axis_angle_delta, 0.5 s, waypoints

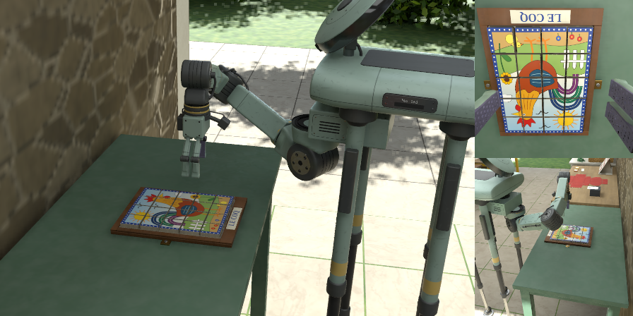R 487 217 1014, 0 1 -100, -16 99 0, 115. Base. Camera -66 1531 1676, 29 -87 -41, -94 -33 2

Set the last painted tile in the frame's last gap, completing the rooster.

position: 0.0 0.0 0.8; rotation: -0.89 0.45 -0.04 0.4; gripper: 12.0
base: 0.0 0.0 0.0
